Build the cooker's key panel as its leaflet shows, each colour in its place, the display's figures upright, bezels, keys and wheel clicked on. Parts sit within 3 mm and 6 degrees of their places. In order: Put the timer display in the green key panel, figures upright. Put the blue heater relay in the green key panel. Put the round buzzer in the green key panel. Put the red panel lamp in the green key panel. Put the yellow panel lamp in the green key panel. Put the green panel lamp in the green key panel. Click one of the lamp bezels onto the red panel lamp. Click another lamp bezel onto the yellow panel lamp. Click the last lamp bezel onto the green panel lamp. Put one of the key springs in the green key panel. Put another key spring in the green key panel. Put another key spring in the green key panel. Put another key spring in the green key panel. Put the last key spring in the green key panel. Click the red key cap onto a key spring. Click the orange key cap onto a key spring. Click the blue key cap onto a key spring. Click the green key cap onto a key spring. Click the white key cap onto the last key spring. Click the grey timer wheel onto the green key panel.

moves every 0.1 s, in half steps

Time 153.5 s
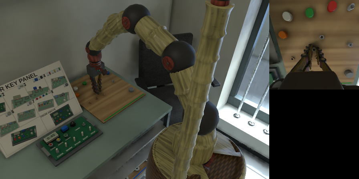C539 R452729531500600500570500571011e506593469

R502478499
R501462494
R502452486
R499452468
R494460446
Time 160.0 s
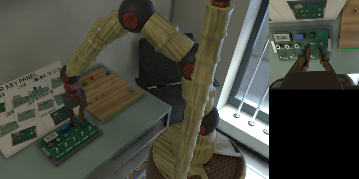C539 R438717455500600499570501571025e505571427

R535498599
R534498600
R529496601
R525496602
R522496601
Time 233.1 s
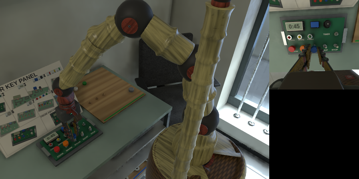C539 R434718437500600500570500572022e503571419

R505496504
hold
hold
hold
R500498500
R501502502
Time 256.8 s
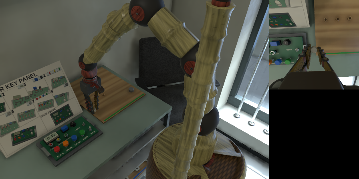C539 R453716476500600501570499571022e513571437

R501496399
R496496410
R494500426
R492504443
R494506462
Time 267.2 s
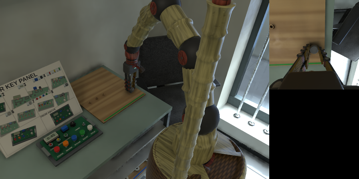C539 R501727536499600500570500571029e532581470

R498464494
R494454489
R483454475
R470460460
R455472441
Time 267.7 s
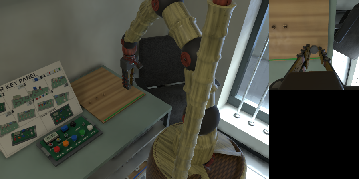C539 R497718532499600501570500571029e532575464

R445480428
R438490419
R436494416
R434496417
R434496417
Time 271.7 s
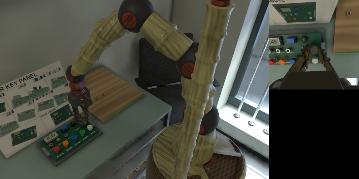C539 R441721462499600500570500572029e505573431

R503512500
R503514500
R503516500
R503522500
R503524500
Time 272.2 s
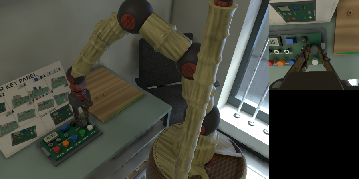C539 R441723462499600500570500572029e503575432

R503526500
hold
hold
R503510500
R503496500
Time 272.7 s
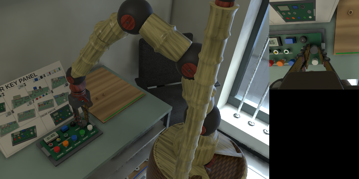C539 R441723462500600500570500572029e503575432

R503492500
R503490500
hold
hold
R503492500
R503494500
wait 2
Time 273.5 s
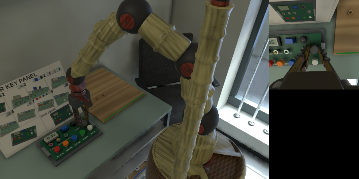C539 R441723462500600500570500572029e504574432

R503494500498500501510
R503494500498500501509
hold
hold
hold
hold
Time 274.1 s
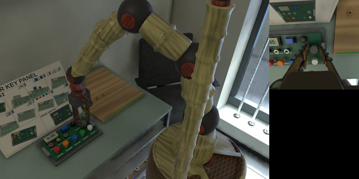C539 R441723462500600500570500572039e504574432

R502494499
R502486499
R503472498500500500540
R508456494500500500540
R514442489500500500540
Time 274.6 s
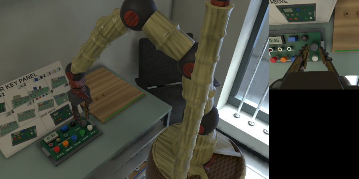C539 R442716462499600500570500572038e507571430

R524434482500500500540
R525438481500500500540
R519444485500500500540
R510454493499500498540
R503464498499500498539
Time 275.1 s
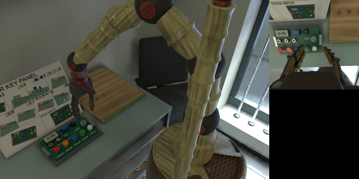C539 R446702458499600500570500572074e517563425

R500474500
R501480502
R503488500
hold
hold
hold
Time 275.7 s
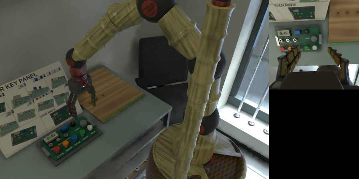C539 R446699458500600500570500572099e519562424

hold
hold
R504496499
hold
hold
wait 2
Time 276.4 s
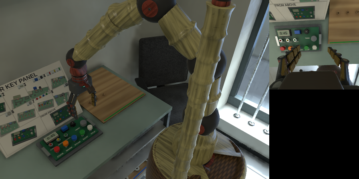C539 R446699458500600500570500572099e519562424

hold
hold
hold
hold
hold
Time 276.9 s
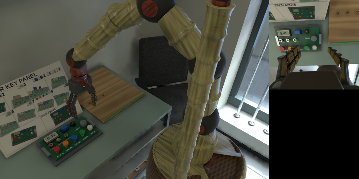C539 R446699458500600500570500572099e519562424

done
